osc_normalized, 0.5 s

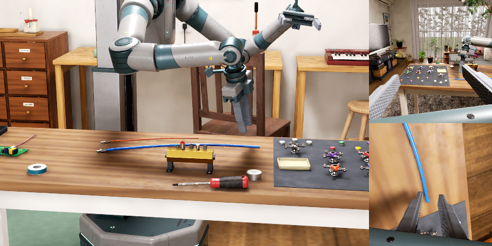R 526 -605 76, 15 27 -95, 28 91 30, 31. L 662 27 324, 18 -98 -7, -97 -19 14, 128. Camera 761 -2481 621, -22 94 -27, 97 22 0

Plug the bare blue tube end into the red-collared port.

[0.033, -0.032, -0.153, -0.379, -0.071, 0.346, 0.51, 0.000, 0.000, 0.000, 0.000, 0.000, 0.000, -1.00]
